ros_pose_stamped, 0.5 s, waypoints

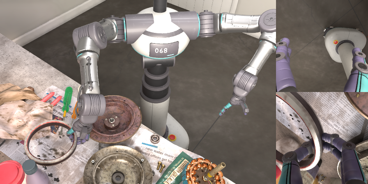R 432 -326 93, 0 -38 -92, 0 92 -38, 5, tips 0 -12 95, 8 4 96, -8 4 96. L 292 257 -14, 0 0 -100, 0 -100 0, 83, tips 0 50 96, 8 -49 97, -8 -49 97. Camera 943 -192 825, -69 8 -72, 11 99 0
right_pose: {position: {x: 0.4320, y: -0.3265, z: 0.0931}, orientation: {x: 0.002, y: -0.981, z: 0.194, w: 0.000}}
right_gripper: {position: 0.0049}
right_thumb: {thumb_x: 0.0000, thumb_y: -0.0119, thumb_z: 0.0954}
right_index: {index_x: 0.0076, index_y: 0.0044, index_z: 0.0956}
right_middle: {middle_x: -0.0076, middle_y: 0.0042, middle_z: 0.0958}
left_pose: {position: {x: 0.2924, y: 0.2569, z: -0.0143}, orientation: {x: -1.000, y: 0.000, z: 0.000, w: 0.000}}
left_gripper: {position: 0.0832}
left_thumb: {thumb_x: 0.0000, thumb_y: 0.0500, thumb_z: 0.0960}
left_index: {index_x: 0.0076, index_y: -0.0494, index_z: 0.0967}
left_middle: {middle_x: -0.0076, middle_y: -0.0494, middle_z: 0.0967}

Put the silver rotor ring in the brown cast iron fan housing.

right_pose: {position: {x: 0.3750, y: -0.1873, z: 0.1008}, orientation: {x: -0.205, y: -0.964, z: 0.165, w: 0.031}}
right_gripper: {position: 0.0000}
right_thumb: {thumb_x: 0.0000, thumb_y: 0.0210, thumb_z: 0.0644}
right_index: {index_x: 0.0076, index_y: -0.0221, index_z: 0.0751}
right_middle: {middle_x: -0.0076, middle_y: -0.0229, middle_z: 0.0747}
left_pose: {position: {x: 0.2920, y: 0.2571, z: -0.0143}, orientation: {x: -1.000, y: 0.000, z: 0.000, w: 0.000}}
